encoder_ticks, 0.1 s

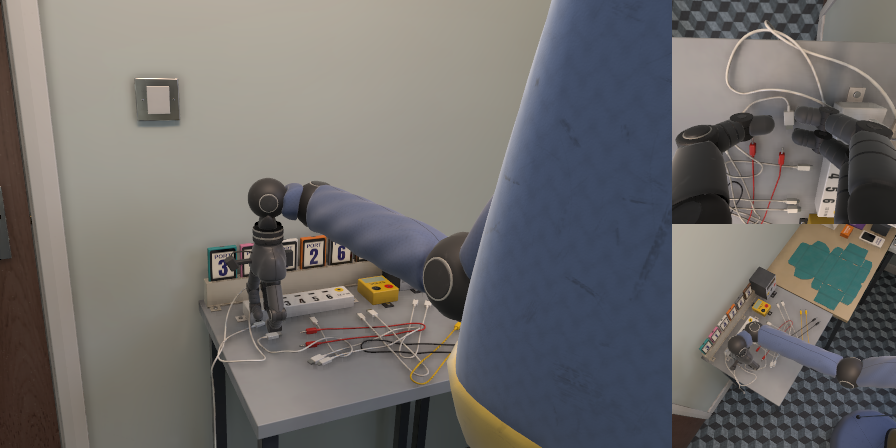R joints 33 2 16 60 -69 -98 77, 878 -293 41, 0 0 -100, 92 -38 -1, 21, tips 0 -23 159, 15 21 160, -15 21 160. Torso joints 936. Base. Camera 47 349 602, 67 -67 -31, -70 -72 4
2426,2066,2235,2736,1262,931,2921,21,0,-23,159,15,21,160,-15,21,160,936,0,0,2048

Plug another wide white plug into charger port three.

2438,2085,2203,2705,1241,964,2893,21,0,-23,159,15,21,160,-15,21,160,935,0,0,2048
